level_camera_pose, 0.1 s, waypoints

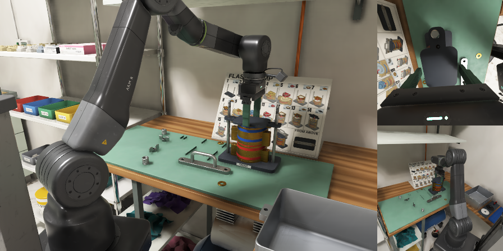R 202 280 864, 0 100 0, -51 0 -86, 95. Base. Camera 448, -1 33 94, 100 2 0
R551570466500600500449500414095 B500500500

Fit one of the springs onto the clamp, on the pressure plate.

R550566465499600500449500414055 B500499500
